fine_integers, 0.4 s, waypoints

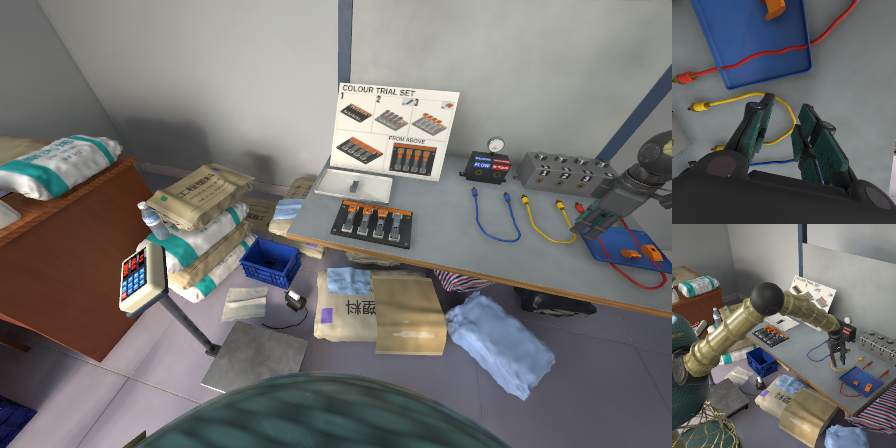R 738 -521 78, 15 -5 -99, -84 53 -15, 33. Head 13 45. Camera 129 18 546, 69 16 -70, 23 -97 0
73773,-52054,7772,-14688,26546,-1781,3349,2317,7781

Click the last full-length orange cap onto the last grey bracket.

74216,-63995,6477,-8238,29798,-654,3350,2313,7781
